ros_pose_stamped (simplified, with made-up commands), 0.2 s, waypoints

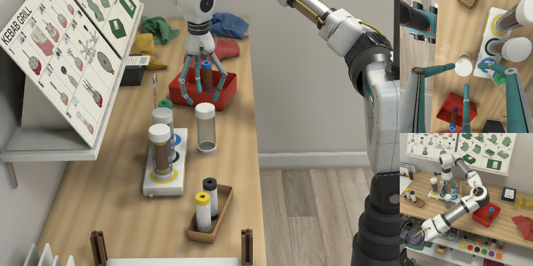R 526 -171 190, 1 0 -100, 96 -29 1, 65, tips 0 -39 199, 34 20 200, -34 19 200. Base. Camera 401 1331 1042, 8 -84 -54, -100 -6 -5
pose: {position: {x: 0.5259, y: -0.1714, z: 0.1904}, orientation: {x: 0.803, y: 0.596, z: 0.003, w: 0.004}}
gripper: {position: 0.0655}
thumb: {thumb_x: 0.0000, thumb_y: -0.0392, thumb_z: 0.1994}
index: {index_x: 0.0338, index_y: 0.0196, index_z: 0.1996}
middle: {middle_x: -0.0339, middle_y: 0.0194, middle_z: 0.1996}
base: {forward: 0.0000, left: 0.0000, turn_left: 0.000}

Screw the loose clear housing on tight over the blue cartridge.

pose: {position: {x: 0.5190, y: -0.1707, z: 0.1833}, orientation: {x: 0.790, y: 0.613, z: 0.000, w: 0.000}}
gripper: {position: 0.0658}
thumb: {thumb_x: 0.0000, thumb_y: -0.0395, thumb_z: 0.1994}
index: {index_x: 0.0336, index_y: 0.0191, index_z: 0.1997}
middle: {middle_x: -0.0336, middle_y: 0.0195, middle_z: 0.1997}
base: {forward: 0.0000, left: 0.0001, turn_left: 0.000}
